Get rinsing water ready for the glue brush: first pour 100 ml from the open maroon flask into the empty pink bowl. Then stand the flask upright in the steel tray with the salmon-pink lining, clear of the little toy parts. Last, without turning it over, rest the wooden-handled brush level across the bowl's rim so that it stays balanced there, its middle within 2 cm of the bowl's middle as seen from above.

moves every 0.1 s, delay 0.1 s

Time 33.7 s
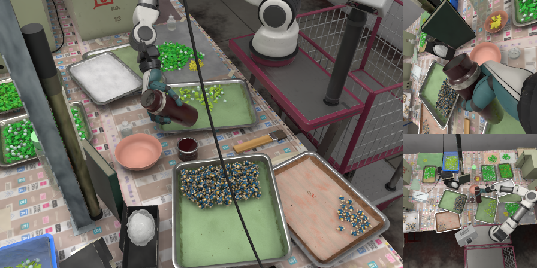C546 R477686453578534447442572461044t514516623i522573624m504578625r487584621e476595570

R503509499510500486500
R502510499510500486500
R502511500510500486500
R502511500510499486500
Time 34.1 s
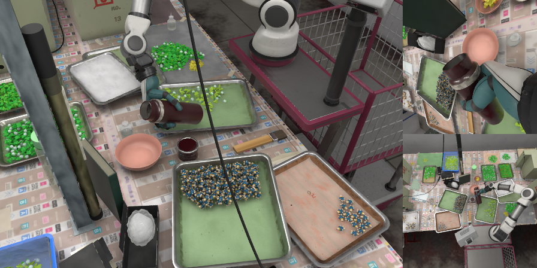C546 R478691453584523450460587473044t514516623i522573624m504578625r487584621e473597561

R501511500510499487500
R501509499508500490500
R501506499506500492500e493511491
R501503500504500495500t507536490i498479495r500493499
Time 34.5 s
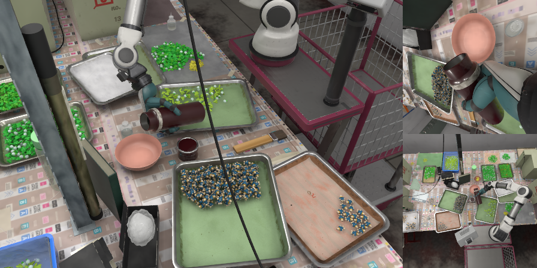C546 R478695453587514453476596484044t514516623i522573624m504578625r487584621e469601554

R501501500503500498500
hold
hold
hold
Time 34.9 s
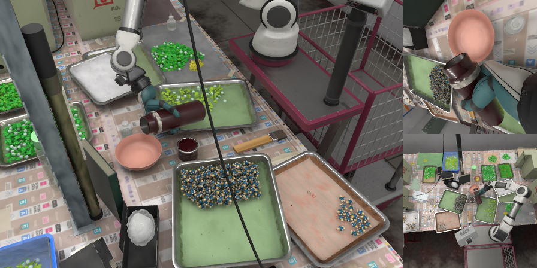C546 R478696453588512453479597487044t516517623i521573624m504578625r487583621e468603552

hold
Rt504536490r501493499
hold
hold
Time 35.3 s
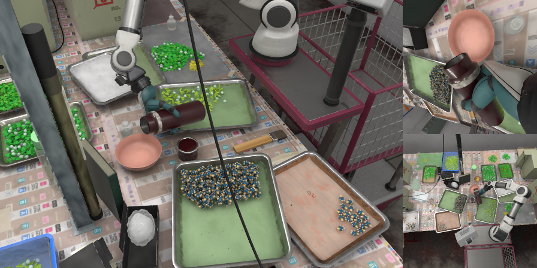C546 R478696453588512453479597487044t516517623i521573624m504578625r487583621e468603552

R501498500500500499500
hold
Rt503536490
hold
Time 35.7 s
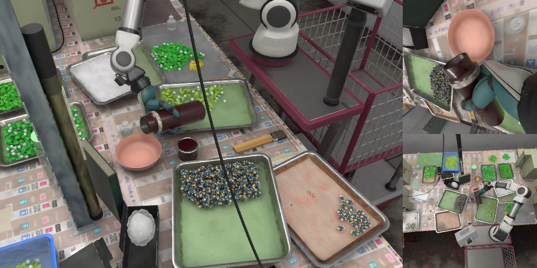C546 R478696453588511453480597486044t516517623i521573624m504578625r487583621e468603553

hold
hold
hold
hold
